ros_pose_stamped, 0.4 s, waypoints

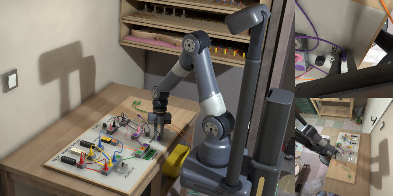R 357 -52 33, -11 19 -98, -86 -51 0, 17. Base. Camera -272 1505 1035, 37 -82 -43, -90 -43 5
pose: {position: {x: 0.3567, y: -0.0522, z: 0.0334}, orientation: {x: -0.864, y: 0.491, z: 0.094, w: 0.054}}
gripper: {position: 0.0168}
base: {forward: 0.0000, left: 0.0000, turn_left: 0.000}

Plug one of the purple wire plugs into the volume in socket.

pose: {position: {x: 0.3596, y: -0.0571, z: 0.0360}, orientation: {x: -0.818, y: 0.467, z: 0.291, w: 0.167}}
